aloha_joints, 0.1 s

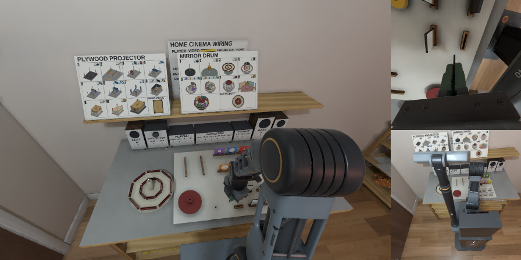R joints 8 10 143 -3 27 65, 333 -43 95, -1 -3 -100, -94 -35 1, 3. Torso joints 481. Base. Head -6 39. Camera 25 158 740, 77 -8 -63, -10 -100 0
[0.136, 0.180, 2.489, -0.058, 0.476, 1.126, 0.03, 0.481, 0.000, 0.000, 0.000, -0.100, 0.682]

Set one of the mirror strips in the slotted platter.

[-0.018, 0.197, 2.430, -0.053, 0.532, 1.024, 0.00, 0.481, 0.000, 0.000, 0.000, -0.100, 0.682]
